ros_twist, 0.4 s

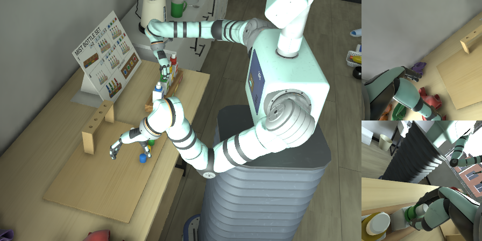R 362 -442 932, 0 0 -100, -34 94 0, 26, tips 12 17 105, 21 57 106, 5 56 105. L 454 214 1104, 0 0 -100, -100 0 0, 81, tips 13 10 103, 18 -89 104, 3 -89 105. Base. Camera 390 990 1926, -7 -75 -66, -100 2 7

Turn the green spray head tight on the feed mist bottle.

right_twist: {linear: {x: -0.001, y: -0.001, z: -0.001}, angular: {x: 0.00, y: 0.00, z: -0.48}}
right_gripper: {position: 0.009}
right_thumb: {thumb_x: 0.005, thumb_y: 0.047, thumb_z: -0.012}
right_index: {index_x: -0.005, index_y: -0.025, index_z: -0.005}
right_middle: {middle_x: 0.000, middle_y: -0.010, middle_z: -0.006}
left_twist: {linear: {x: 0.000, y: 0.000, z: 0.000}, angular: {x: 0.00, y: 0.00, z: 0.00}}
left_gripper: {position: 0.081}
left_thumb: {thumb_x: 0.000, thumb_y: 0.000, thumb_z: 0.000}
left_index: {index_x: 0.000, index_y: 0.000, index_z: 0.000}
left_middle: {middle_x: 0.000, middle_y: 0.000, middle_z: 0.000}
cmd_vel: {linear: {x: 0.000, y: 0.000}, angular: {z: 0.000}}
